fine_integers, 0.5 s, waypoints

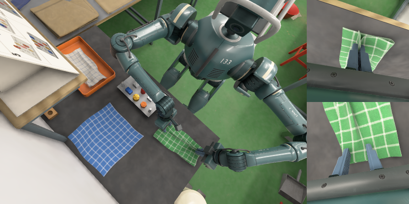R 418 46 17, 2 34 -94, 100 -5 1, 34. L 419 242 29, 0 -35 -94, 100 -3 1, 3. Base. Camera 672 -6 800, -37 -10 -92, -60 78 16
41789,4562,1703,-20871,-19866,-3729,3442,41883,24174,2865,20635,19925,-3578,255,0,0,0

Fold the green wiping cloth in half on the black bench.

41659,4564,1405,-20868,-19820,-3595,3484,41668,24169,1575,20673,19914,-3558,370,-4,-5,0
